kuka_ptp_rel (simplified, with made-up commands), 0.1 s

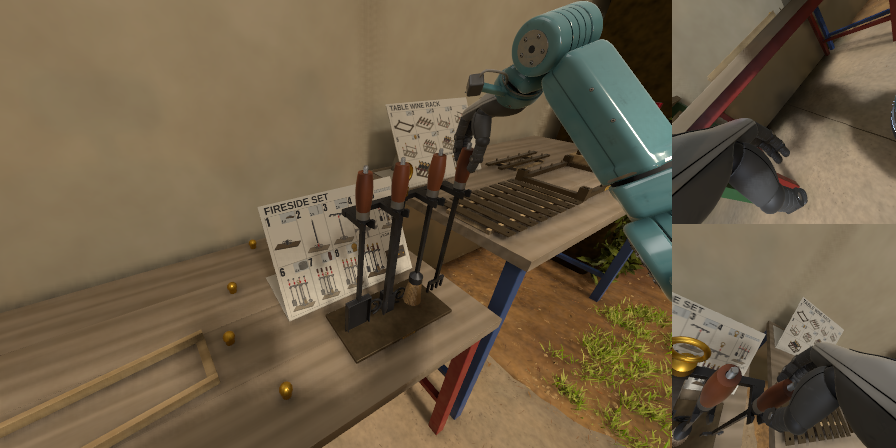R joints 107 44 -42 72 49 -98 26, 683 -409 1030, 6 0 -100, 96 -28 6, 40, tips 15 20 124, 21 74 126, 4 75 126. L joints -46 2 37 100 96 -36 -87, 95 420 483, 0 0 -100, -100 0 0, 49, tips 15 -15 124, 21 -79 126, 4 -79 125. Torso joints 125. Base. Head -15 31. Camera 243 -24 1198, 83 -23 -51, -26 -96 0

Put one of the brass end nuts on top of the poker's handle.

R: PTP_REL {A1 1.91, A2 -0.90, A3 -0.15, A4 -1.71, A5 -0.27, A6 -0.83, A7 -0.88}
R: GRIP(40.5)
L: PTP_REL {A1 0.03, A2 0.02, A3 0.02, A4 -0.07, A5 0.06, A6 -0.04, A7 -0.06}
